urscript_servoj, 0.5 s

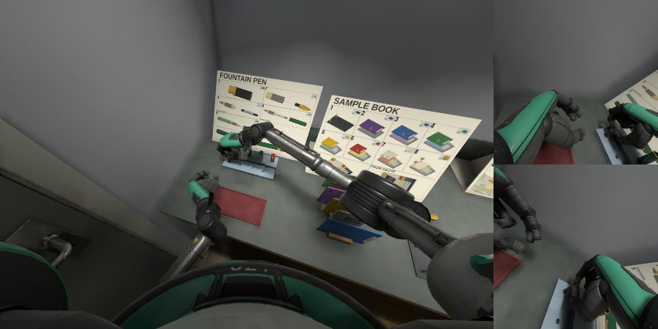R joints 50 12 -61 66 67 -46 -33, 534 87 45, 7 13 -99, 37 92 14, 0, tips 18 37 106, 19 54 108, 7 45 63, -10 43 56, -22 42 51. L joints -18 14 -32 118 -62 -63 145, 415 136 75, 83 -26 -49, -29 -96 0, 20, tips 15 -30 124, 24 -64 126, 6 -65 125, -10 -40 66, -21 -39 60. Torso joints 324. Base. Head 1 50. Camera 97 1 572, 60 1 -80, 2 -100 0
servoj([0.8797, 0.2008, -1.0643, 1.1516, 1.1768, -0.8071, -0.5776]) # right
rq_move(255) # right
set_thumb([0.018, 0.037, 0.106]) # right
set_index([0.019, 0.054, 0.108]) # right
set_middle([0.007, 0.045, 0.063]) # right
set_ring([-0.010, 0.043, 0.056]) # right
set_little([-0.022, 0.042, 0.051]) # right
servoj([-0.3134, 0.2435, -0.5635, 2.0593, -1.0836, -1.0967, 2.5297]) # left
rq_move(203) # left
set_thumb([0.015, -0.030, 0.124]) # left
set_index([0.024, -0.064, 0.126]) # left
set_middle([0.006, -0.065, 0.125]) # left
set_ring([-0.010, -0.040, 0.066]) # left
set_little([-0.021, -0.039, 0.060]) # left
set_torso([0.324])
set_base([0.000, 0.000, 0.0000])
set_head([0.0178, 0.8742])

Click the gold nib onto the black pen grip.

servoj([0.8704, 0.1845, -1.0656, 1.1098, 1.1858, -0.7912, -0.6097]) # right
set_thumb([0.021, 0.055, 0.094]) # right
set_index([0.022, 0.038, 0.097]) # right
set_middle([0.007, 0.045, 0.064]) # right
set_little([-0.021, 0.042, 0.051]) # right
servoj([-0.3083, 0.2418, -0.5612, 2.0560, -1.0777, -1.0958, 2.5256]) # left
rq_move(202) # left
set_thumb([0.015, -0.029, 0.124]) # left
set_index([0.024, -0.064, 0.125]) # left
set_middle([0.007, -0.065, 0.125]) # left
set_base([0.000, 0.000, -0.0002])
set_head([0.0165, 0.8742])
